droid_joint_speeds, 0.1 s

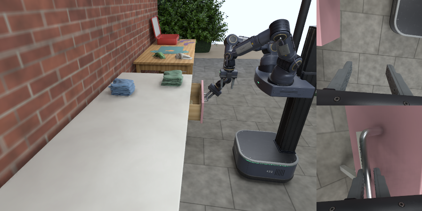R joints -12 83 8 91 -134 44 46, 550 3 698, 63 0 -78, 78 0 63, 16. L joints 35 37 41 110 -55 56 -51, 433 244 900, 0 -1 -100, -100 -3 0, 60. Torso joints 531. Base. Camera 639 1654 1457, 18 -87 -46, -98 -19 -3

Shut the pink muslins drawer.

[0.02, 0.06, -0.03, -0.22, -0.06, -0.05, -0.05, 0.86, 0.00, 0.00, 0.00, 0.00, 0.00, 0.00, 0.00, 0.45, 0.000, 0.000, 0.000, 0.00]
